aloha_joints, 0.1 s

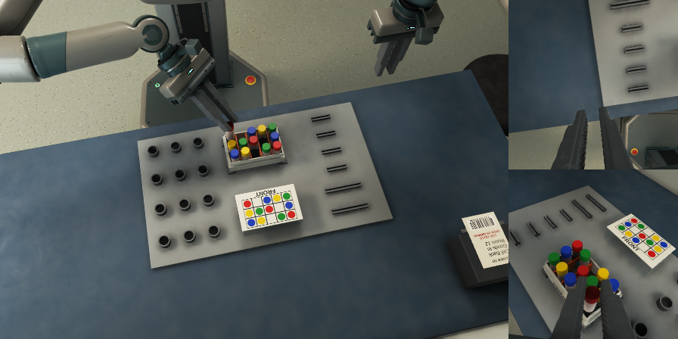R joints 96 20 -94 128 -128 62 66, 527 122 928, 43 57 -71, 80 -60 0, 19. L joints 131 76 -111 112 107 -104 45, 461 479 1013, 0 0 -100, 14 -99 0, 17. Torso joints 587. Base. Camera 1053 152 1791, -42 2 -91, 6 100 0
[2.290, 1.321, -1.933, 1.959, 1.862, -1.817, 0.786, 0.13, 1.667, 0.351, -1.643, 2.228, -2.238, 1.077, 1.156, 0.15, 0.587, 0.000, 0.000, 0.000]

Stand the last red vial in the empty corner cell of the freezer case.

[2.290, 1.320, -1.933, 1.959, 1.861, -1.817, 0.786, 0.13, 1.655, 0.349, -1.648, 2.227, -2.253, 1.077, 1.158, 0.00, 0.587, 0.000, 0.000, 0.000]
